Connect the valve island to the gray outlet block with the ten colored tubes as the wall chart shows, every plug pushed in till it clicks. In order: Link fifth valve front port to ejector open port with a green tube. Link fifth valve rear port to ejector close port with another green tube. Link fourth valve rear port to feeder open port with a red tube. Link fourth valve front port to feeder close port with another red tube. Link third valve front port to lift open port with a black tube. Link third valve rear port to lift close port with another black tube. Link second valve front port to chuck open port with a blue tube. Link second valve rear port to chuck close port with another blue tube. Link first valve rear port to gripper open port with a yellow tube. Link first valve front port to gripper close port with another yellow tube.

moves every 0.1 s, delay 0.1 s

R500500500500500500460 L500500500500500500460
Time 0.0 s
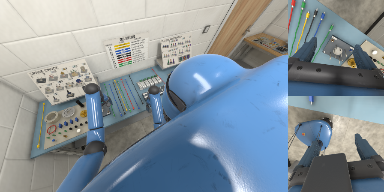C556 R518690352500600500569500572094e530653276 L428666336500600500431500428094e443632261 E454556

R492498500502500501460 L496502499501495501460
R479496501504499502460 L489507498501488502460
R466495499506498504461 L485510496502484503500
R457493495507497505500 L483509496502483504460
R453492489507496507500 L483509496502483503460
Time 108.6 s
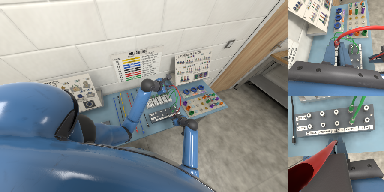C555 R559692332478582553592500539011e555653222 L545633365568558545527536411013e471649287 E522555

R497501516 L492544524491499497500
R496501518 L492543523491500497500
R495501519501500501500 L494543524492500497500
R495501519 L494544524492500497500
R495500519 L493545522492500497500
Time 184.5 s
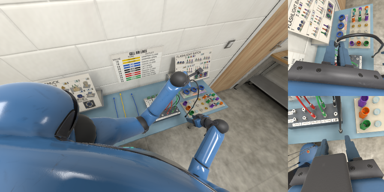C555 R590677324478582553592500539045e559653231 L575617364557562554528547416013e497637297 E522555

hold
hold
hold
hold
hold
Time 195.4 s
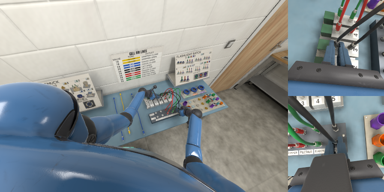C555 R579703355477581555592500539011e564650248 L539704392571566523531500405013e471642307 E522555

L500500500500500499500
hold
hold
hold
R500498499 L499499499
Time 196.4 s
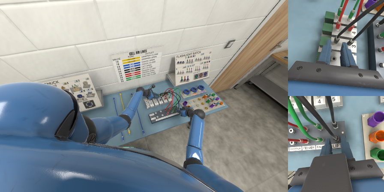C555 R580697351476580555592500539026e564651245 L534699391572566523531500405027e468645302 E522555

R492477472 L467492494506507509500
R484481469499500499500 L466498497508509511500
R478485466 L467503498509510513500
R475486465 L469505499509510513500
R476486466 L470505498509510513500
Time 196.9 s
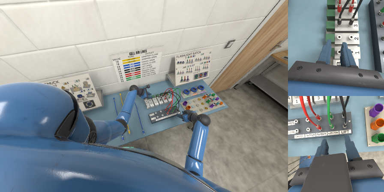C555 R575685335478581554592499539045e558653231 L516695388563575523517516403027e462648297 E522555

R477487467499500500500 L469505498509510513500
R479488469 L468505499508510513500
R482490474499499501500 L468504499508510513500
R486492480 L468504499509510513500
R492495489 L468504499509509514500
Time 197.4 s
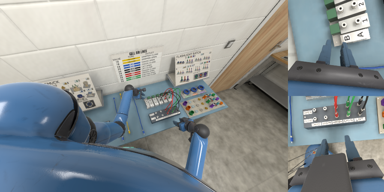C555 R563678318478582553592500539045e552653214 L499698387548584525492533406027e460649293 E522555

L468503499508509514500
L468502499508509513500
L468501500508509513500
L467502499508509514500
L467502499508509514500
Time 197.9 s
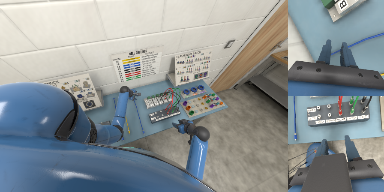C555 R561677315477582553592500539045e551652211 L481699387531589533466542416027e457651288 E522555

L467501499507509515500
L467501499506509515500
L468500500506510514500
L468500499507510514500
L468500498507509515500
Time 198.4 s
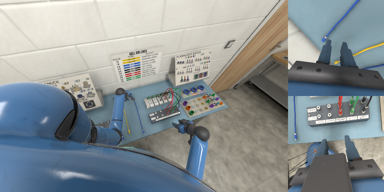C555 R561677315477582553592501539045e551652211 L462700386513590541440540431027e456652283 E522555

L468499499506509515500
L468498498506509514500
L469497498507509514500
L470497498507509515500
L470496498507509515500
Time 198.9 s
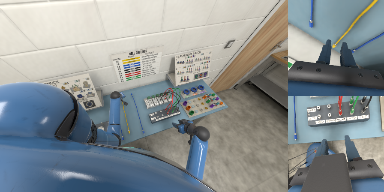C555 R561677315477582553592500539045e551652211 L444699385497586551419528448027e455653276 E522555

L470496498507509514500
L471498500507509515500
L470503504506508515500
L470509510506507514500
L477515516504505510500
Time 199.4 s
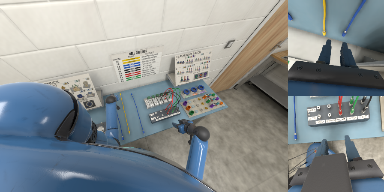C555 R561677315477582553592500539045e551652211 L428698386484576563406508466027e455653270 E522555

L485518518502502506500
L493511512
hold
R500500499
hold
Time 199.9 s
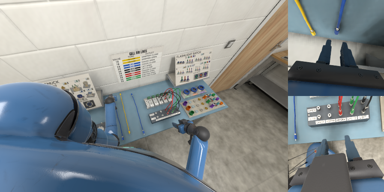C555 R561677314477582553592500539045e551652210 L420705392479571567404499471027e453653275 E522555

hold
hold
L498511507500499500500
L497520513500498500500
L498520511
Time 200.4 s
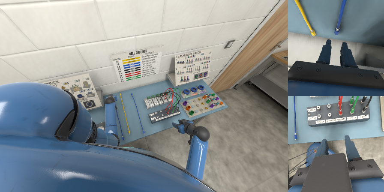C555 R561677315477582553592500539045e551652211 L420706393478571567405499470027e453653277 E522555

L499517505500499500500
L500512500
L500507499
hold
hold
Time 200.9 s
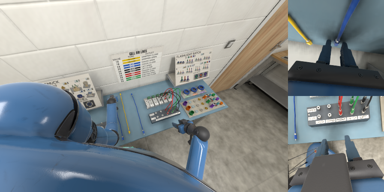C555 R561677315477582553592500539045e551652211 L419715396477571567405499469027e451652282 E522555

L500500500500500500474
hold
hold
hold
hold
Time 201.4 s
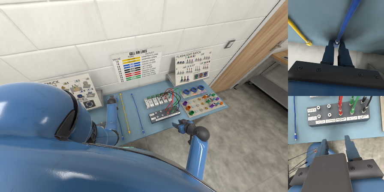C555 R561677315477582553592500539045e551652211 L419715396477571567405499469013e451652282 E522555

hold
hold
hold
L500489501500500499500
L499478502501499499500
L499474504501498499500
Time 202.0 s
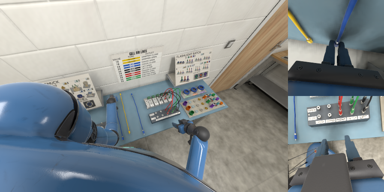C555 R561677315477582553592500539045e551652211 L419712396478571567405500468013e452652281 E522555

L498474506502498498500
L498473508502498498500
L498473509502498498500
L499467508502498497500
L499460506502498497500
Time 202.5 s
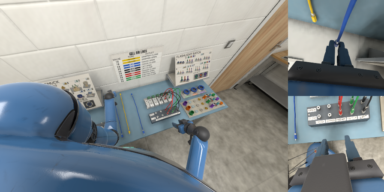C555 R561677315477582553592500539045e551652211 L418697400478569568407505465013e451652282 E522555

L500453505503498496500
L501449505504498495500
L502447505504498495500
L502446505504497495500
L503446505504497495500
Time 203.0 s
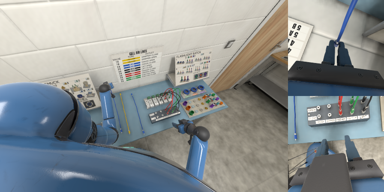C555 R561677315477582553592500539045e551652211 L419672402480567572409514462013e450651285 E522555

L504447503504498494500
L506447501505498493500
L507446499505498493500
L509447497505498493500
L511448496505498493500
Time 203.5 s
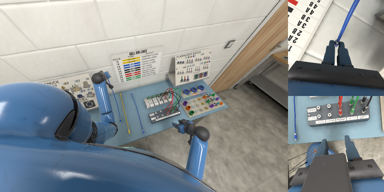C555 R561677315477582553592500539045e551652211 L422639403485562577414530459013e448649293 E522555

L515450494504498492500
L519451492504498491500
L524457491504498491500
L528463491504498489500
L532470492503498488500
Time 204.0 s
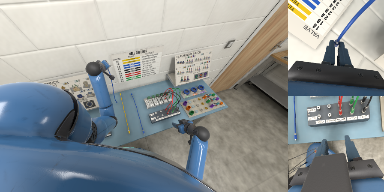C555 R561677315477582553592500539045e551652211 L433613399491557582422547459013e447644304 E522555

L534477492502498488500
L536483491501498487500
L537486491501498486500
L541489490500498484500
L544493488499498483500
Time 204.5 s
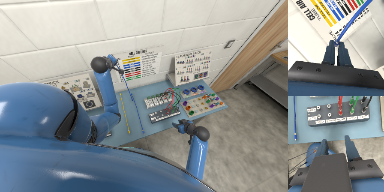C555 R561677315477582553592500539045e551652211 L452602394502555583438566458013e452642310 E522555

L546498488498498483500
L548503488496498482500
L549507488495498482500
L549511488494498483500
L548512486494498483500
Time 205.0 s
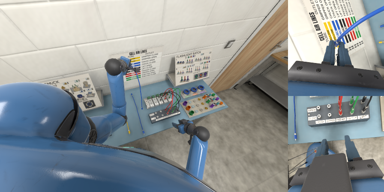C555 R561677315477582553592500539045e551652211 L479604387517557580465580450013e462642308 E522555

L548512484493498483500
L547512481492499484500
L547511480492499484500
L546510479491499484500
L545509477490499484500
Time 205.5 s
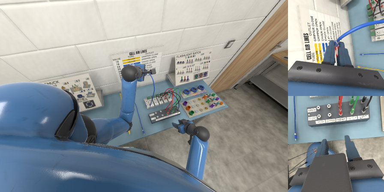C555 R561677315477582553592500539045e551652211 L503610379531560573490579439013e470645301 E522555

L544508477490498484500
L543507477490498485500
L539506478491499487500
L534505480491499489500
L527503482492499491500
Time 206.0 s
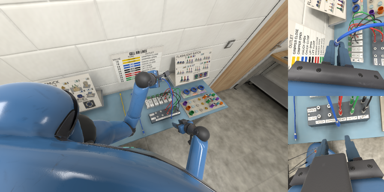C555 R561677315477582553592500539045e551652211 L529615365547562562515564425013e476646295 E522555

L523502484494499493500
L522503485494500493500
L521502486494500493500
L520502488494499494500
L519501489495499494500
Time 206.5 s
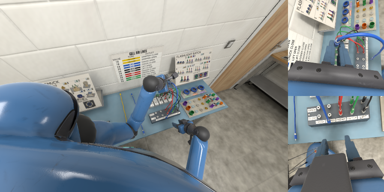C555 R561677315477582553592500539045e551652211 L542616357555563556524552418013e480646292 E522555

L511500493497500496500
L503500498
hold
hold
hold
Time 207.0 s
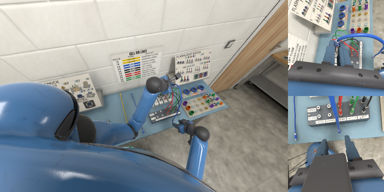C555 R561677315477582553592500539045e551652211 L546617355557562553527547416013e481646291 E522555

hold
hold
hold
hold
hold
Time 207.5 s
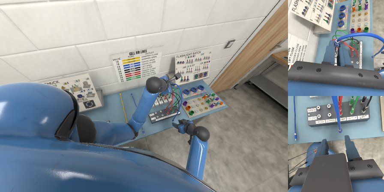C555 R561677315477582553592501539045e551652211 L546617355557562553527547416013e481646291 E522555

hold
hold
hold
hold
hold
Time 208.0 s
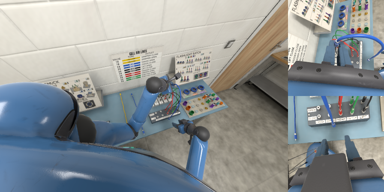C555 R561677315477582553592500539045e551652211 L546617355557562553527547416013e481646291 E522555

hold
hold
hold
hold
hold
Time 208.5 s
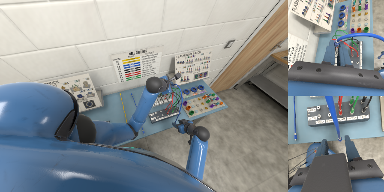C555 R561677315477582553592500539045e551652211 L546617355557562553527547416013e481646291 E522555

hold
hold
hold
hold
hold
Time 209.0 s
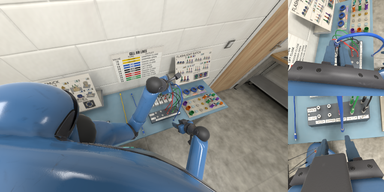C555 R561677315477582553592500539045e551652211 L546617355557562553527547416013e481646291 E522555

hold
hold
hold
hold
hold
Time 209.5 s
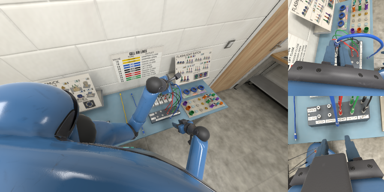C555 R561677315477582553592500539045e551652211 L546617355557562553527547416013e481646291 E522555

hold
hold
hold
hold
hold
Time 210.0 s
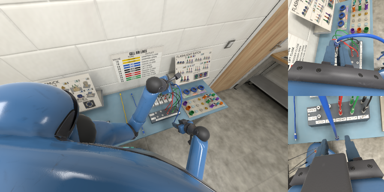C555 R561677315477582553592500539045e551652211 L546617355557562553527547416013e481646291 E522555

hold
hold
hold
hold
hold
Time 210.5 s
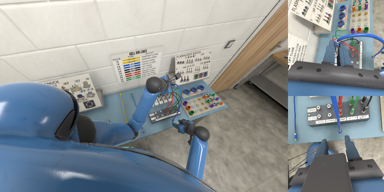C555 R561677315477582553592500539045e551652211 L546617355557562553527547416013e481646291 E522555

hold
hold
hold
hold
hold
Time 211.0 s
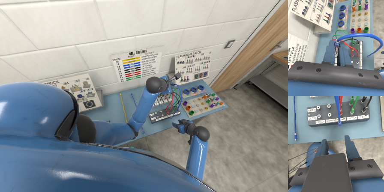C555 R561677315477582553592500539045e551652211 L546617355557562553527547416013e481646291 E522555

hold
hold
hold
hold
hold
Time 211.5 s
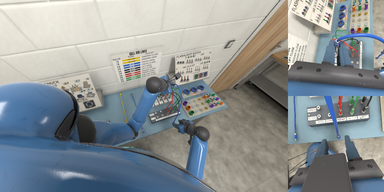C555 R561677315477582553592500539045e551652211 L546617355557562553527547416013e481646291 E522555

hold
hold
hold
hold
hold
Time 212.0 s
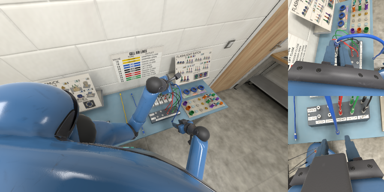C555 R561677315477582553592500539045e551652211 L546617355557562553527547416013e481646291 E522555

hold
hold
hold
hold
hold
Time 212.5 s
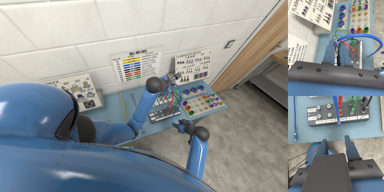C555 R561677315477582553592500539045e551652211 L546617355557562553527547416013e481646291 E522555

hold
hold
hold
hold
hold
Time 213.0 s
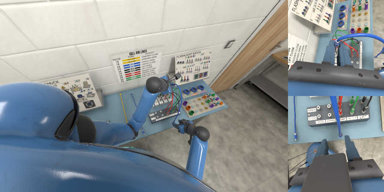C555 R561677315477582553592500539045e551652211 L546617355557562553527547416013e481646291 E522555

hold
hold
hold
hold
hold
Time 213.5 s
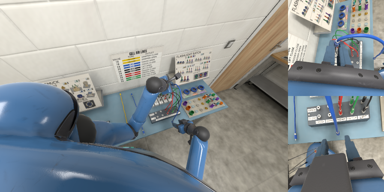C555 R561677315477582553592500539045e551652211 L546617355557562553527547416013e481646291 E522555

hold
hold
hold
hold
hold
